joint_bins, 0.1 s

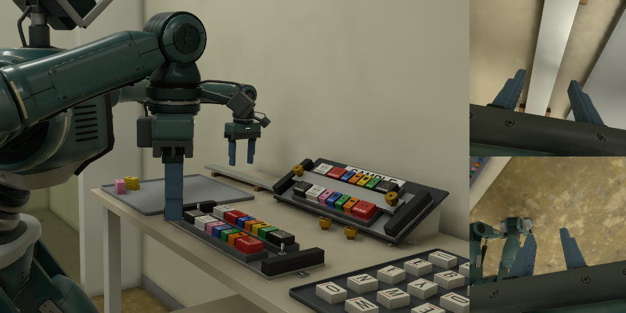R joints 126 87 -103 118 -77 109 28, 331 -400 229, 1 0 -100, 8 -100 0, 34. L joints 78 72 -80 47 -92 88 -77, 420 665 70, -1 0 -100, -78 -62 1, 61. Torso joints 319. Base. Camera 410 -1107 435, -1 98 -19, 100 1 3

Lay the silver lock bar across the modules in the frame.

128 128 128 128 128 128 128 79 124 126 128 125 130 124 127 141 128 128 128 128
